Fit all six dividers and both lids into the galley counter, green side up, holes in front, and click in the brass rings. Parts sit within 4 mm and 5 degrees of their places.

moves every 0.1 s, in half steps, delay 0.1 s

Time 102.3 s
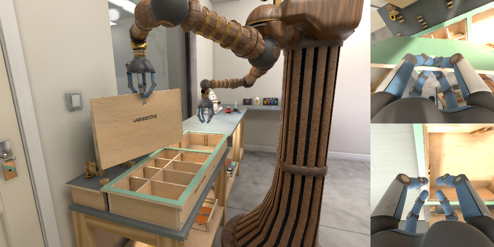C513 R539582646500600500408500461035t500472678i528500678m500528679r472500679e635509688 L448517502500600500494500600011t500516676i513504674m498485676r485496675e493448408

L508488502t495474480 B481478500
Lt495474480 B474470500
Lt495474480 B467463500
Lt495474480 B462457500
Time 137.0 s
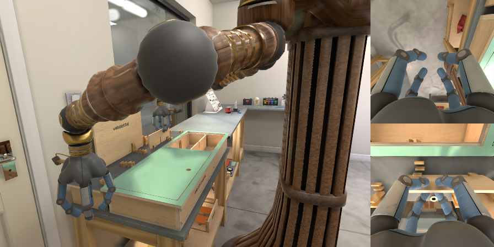C513 R456590613500600500408500460026t500477679i523500679m500523678r477500679e560509623 L424594389500600500459500591047t500533679i534500679m500467679r466500679e500494322

Rt500505500i495500500m500496500r505500500
R502498500t500503498i495500497m500496498r504500498
Rt500515491i478500486m500479487r521500487
Rt500525483i464500474m501465474r536500474
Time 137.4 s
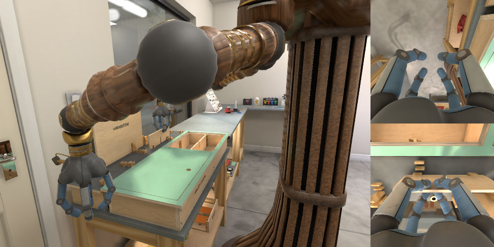C513 R456590613500600500408500460016t500482678i517499678m499518678r482501678e560509623 L424594389500600500459500591047t500533679i534500679m500467679r466500679e500494322

Rt500528480i462502470m502461469r539498469
Rt500527480i466505472m504463470r538495469
Rm505463470
Ri467506473r537494470
Rr537493469
hold
R502498500
Ri467508473r537492469
hold
Rt499527480i467509474m506463470r537491469
R502498500
hold
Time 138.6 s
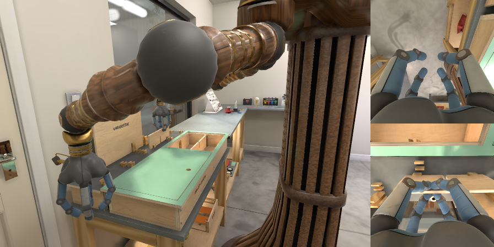C513 R456590613501600500408501461008t500486676i511497674m497514675r486503675e560509623 L424594389500600500459500591047t500533679i534500679m500467679r466500679e500494322

R502482500t499527480i467510474m507463469r537490469
R502454500e496474506
R510432500500494502500t499527480r537489469e502460514
R522424498500484500500
R544442496498468500500t499527479i467512473r537488468
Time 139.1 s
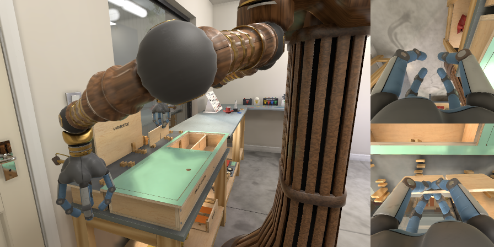C513 R457579613500600501409500458008t500487676i511497675m497514675r486503675e562502626 L424594389500600500459500591047t500533679i534500679m500467679r466500679e500494322

R566476492498448500500t499527479r537487468
R584502495498434498500t499527480i468512474m507462469e566500522
R590510495498430498500t499527480i468513474m508462469r537486468e572496523
R590510493498428498500t499527480e570498519
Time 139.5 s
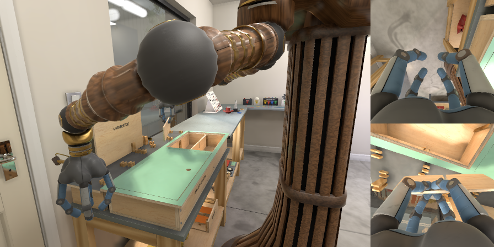C513 R471575612500600500434500425008t500487676i511497675m497514675r486503675e577500632 L424594389500600500459500591047t500533679i534500679m500467679r466500679e500494322

R590510491498428498500t498527480i468514474r537485468e572496517
R588510493496428498500t498527480e572492515
R588510493496430498500t498527480
R588510493498430498500t498527480i468515474r538484468
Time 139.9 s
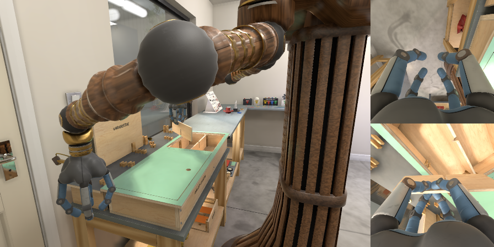C513 R490578610500600500483500402008t500487676i511497675m497514675r486503675e594499635 L424594389500600500459500591047t500533679i534500679m500467679r466500679e500494322

R586510493498430498500t498527480m509462469
R578510493498438498500t498527479i468516474m509462468r538483467e560486504
R560514494498452498500t498527479
R538512496498470498500t498527479i468517474
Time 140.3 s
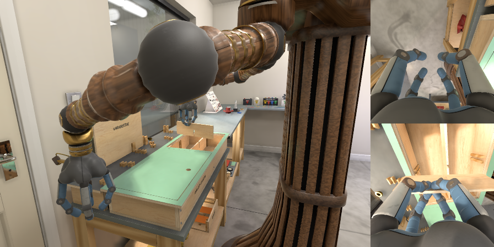C513 R508580609501600500531499405008t500487676i511497675m497514675r486503675e608497636 L424594389500600500459500591047t500533679i534500679m500467679r466500679e499494322

R516506498t498527479r538482467
R504500500500498500500t498527479m510462468
Rt498527479i468518474r538481467
R502496500500500498500t498527480
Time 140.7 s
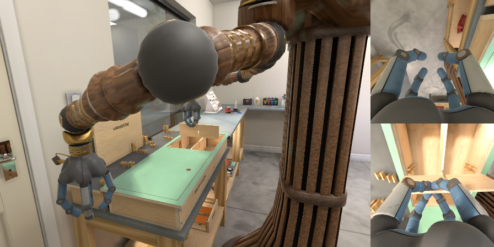C513 R511582609501600499540499408008t500487676i511497675m497514675r486503675e610497636 L424594389500600500459500591047t500533679i534500679m500467679r466500679e499494322

Rt498527480i468519474
R502498500t498527479r538480466
Rt498527479
Rt498527479i469520474m511462468r538479466
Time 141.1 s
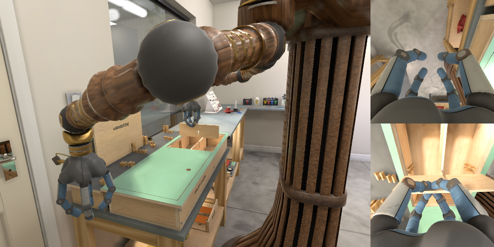C513 R511582609502600499540499408008t500486676i511497675m497514675r486503675e610497636 L424594389500600500459500591047t500533679i534500679m500467679r466500679e499494322

Rt497527479
R502500500t497527479i469521474
R500516502500502500500t497527479r538478466
R500534502t497527479
R500538502498502500500t497527479i469522474
R500532500t497527479m512462467
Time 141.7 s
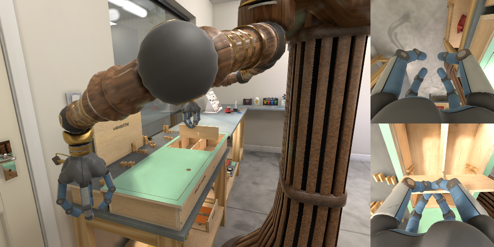C513 R511587609502600499539498408008t500487676i511497675m497514675r486503675e609501635 L424594389500600500459500591047t500533679i534500679m500467679r466500679e499494322

R502528500t497527479
R504526498t497527479
R504526498t497527479
R502522500t497528479
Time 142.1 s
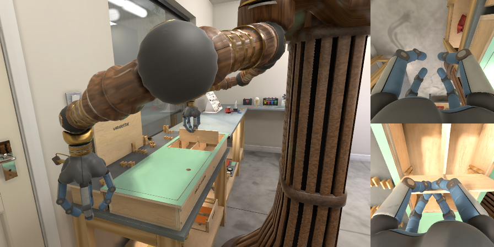C513 R511594609502600498538498408008t500487676i511497675m497514675r486503675e609504635 L424594389500600500459500591047t500533679i534500679m500467679r466500679e499494322

R500512500t497527479
Rt497527479m513462467
Rt497527479
Rt497528479
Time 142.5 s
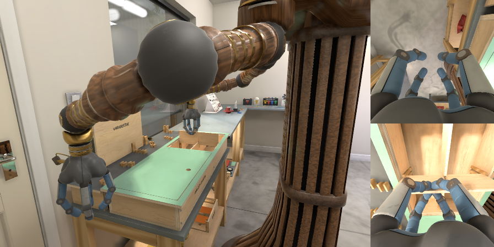C513 R510596609502600499538498408008t500487676i511497675m497514675r486503675e609505634 L424594389500600500459500591047t500533679i534500679m500467679r466500679e499494322

Rt497528479
Rt497528479
Rt497528479
Rt496528479
R502502500t496528479m514461467
R502516500t496528479m514461466
R502534500t496528479e492514496
R502548498t496528479e490520494
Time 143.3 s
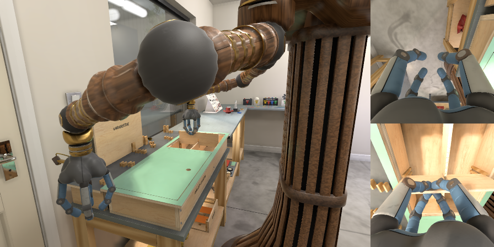C513 R510599609502600498538498408008t500487676i511497675m497514675r486503675e608507634 L424594389500600500459500591047t500533679i534500679m500467679r466500679e499494322

R502554498t496528479
R502552500t496528479m515461466
R502546500t496528479
R502536500t496528479
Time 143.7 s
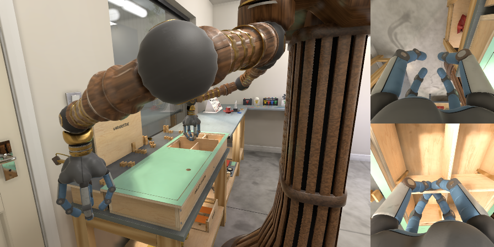C513 R510610609502600498538498408008t500487676i511497675m498514675r486503675e607513632 L424594389500600500459500591047t500533679i534500679m500467679r466500679e499494322

R502526500500500500500t497522485i474516480m509467474r532483474
R502514500t499508495i491504495m504488493r511496493
Rt500499500i501500500m500501500r499500500
Rt500499500
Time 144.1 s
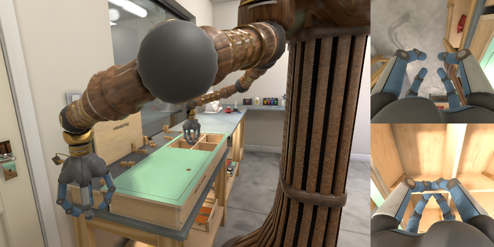C513 R510615609502600498538498408009t500486676i511497675m497514676r486504676e607515631 L424594389500600500459500591047t500533679i534500679m500467679r466500679e499494322

Rt500499500i502501500m501501500r499499500
Rt500498500i502501500m501501500r499499500
Rt500494500i508501501m502506500r494498500
Rt500491501i512503502m503509501r491497501
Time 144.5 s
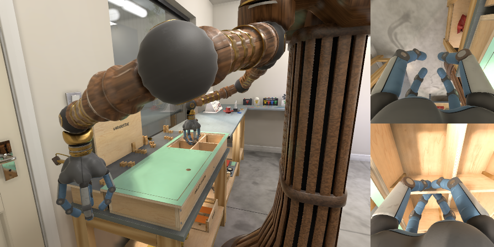C513 R510616609502600498538498408015t500483677i514497675m497517676r483504676e607515631 L424594389500600500459500591047t500533679i534500679m500467679r466500679e499494322

Rt500491502i513503503m503510502r490497502
Rt500495502i507502503m502506503r494498503
hold
Ri501501501
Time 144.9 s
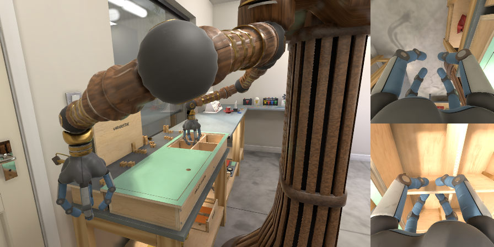C513 R510616609502600498538498408034t500473679i526499679m500527679r473500679e607515631 L424594389500600500459500591047t500533679i534500679m500467679r466500679e499494322

Ri501501501
hold
Ri502501501
R502492500
R502462500
R502428500i501501500
R502400500i500500499
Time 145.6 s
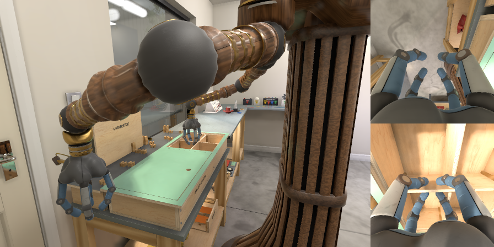C513 R510610609502600498538498408034t500473679i527500679m500527679r473500679e608511633 L424594389500600500459500591047t500533679i534500679m500467679r466500679e499494322

R500384498t500499500m500501500r499500500e498440518
R486382490500506500500e482436518
R470388482498514500500
R446402468498522498500
